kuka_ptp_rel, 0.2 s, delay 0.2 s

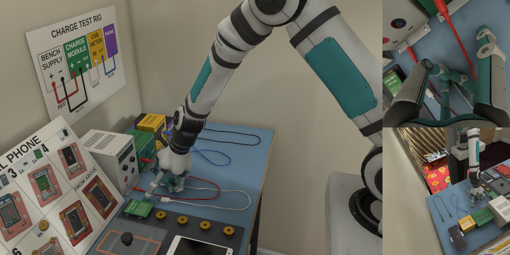R joints 23 37 111 38 15 118, 625 -182 4, 35 2 -94, -94 -7 -35, 2, tips 0 -2 128, 89 -29 145, 10 8 131, -10 8 130, -89 -29 145. Torso joints 647. Base. Camera 272 520 647, 30 -81 -50, -94 -33 -4

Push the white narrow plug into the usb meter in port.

PTP_REL {A1 0.09, A2 -1.49, A3 0.29, A4 -2.14, A5 1.00, A6 2.16}
GRIP(0.0)
